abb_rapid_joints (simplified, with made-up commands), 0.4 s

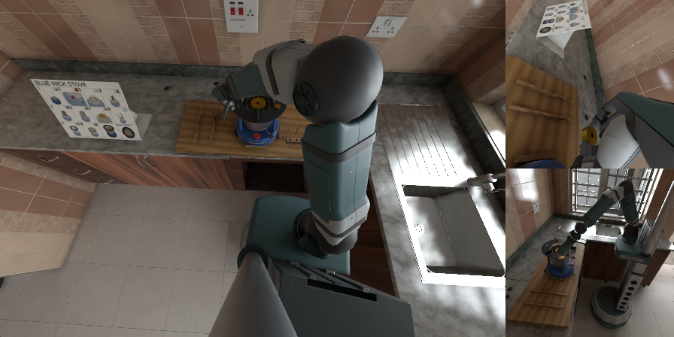R joints -43 25 107 5 -23, 496 404 266, 24 -9 -97, 49 87 5, 11, tips 17 28 107, 18 64 108, 7 44 67. Torso joints 784. Base. Head 12 67. Camera -3 185 831, 38 8 -92, 20 -98 0
MoveAbsJ [-42.7,25.4,107.3,5.4,-22.5], v10, fine, tool0;
g_MoveTo 11.2;
Set_thumb [17.3,27.5,106.8];
Set_index [17.5,63.6,108.3];
Set_middle [6.6,43.9,66.9];
Set_torso [784.3];
Set_base [0.0,0.0,0.0];
Set_head [11.7,67.1];

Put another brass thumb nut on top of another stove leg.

MoveAbsJ [-37.0,23.8,108.5,6.0,-22.6], v150, fine, tool0;
g_MoveTo 8.1;
Set_thumb [17.2,28.9,105.8];
Set_index [18.6,59.6,106.3];
Set_middle [6.6,44.0,66.1];
